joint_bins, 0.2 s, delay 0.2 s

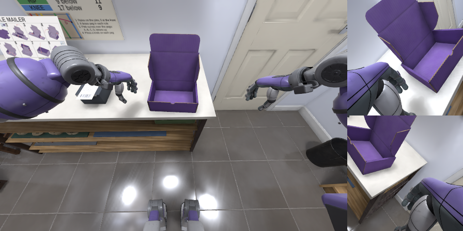R joints 41 65 -6 118 67 -77 9, 458 -320 142, -8 -3 -100, 94 34 -9, 44, tips 15 17 124, 21 76 126, 4 76 125, -13 77 122. L joints 82 61 -60 117 57 -64 30, 510 192 125, 0 0 -100, -91 40 0, 50, tips 15 -14 124, 21 -79 126, 4 -80 125, -12 -80 121. Torso joints 426. Base. Head 0 56. Camera 159 1 490, 56 0 -83, 0 -100 0

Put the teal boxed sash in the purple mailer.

128 128 128 128 128 128 128 119 128 128 128 128 128 128 128 128 128 128 128 128 122 158 134 125 157 134 103 134 128 128 128 128 128 128 128 128 128 128 128 128 128 128 128 128 128 128
